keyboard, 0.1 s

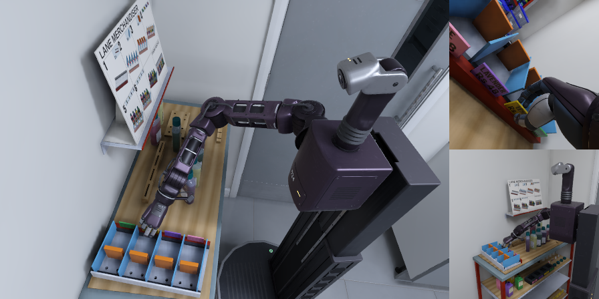R -144 892 435, -34 94 -5, -24 -14 -96, 19, tips 12 24 104, 20 55 105, 5 55 105, -8 34 55, -18 33 49. Base. Camera 954, 9 73 68, 99 -12 0

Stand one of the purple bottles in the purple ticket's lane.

> d1 r9
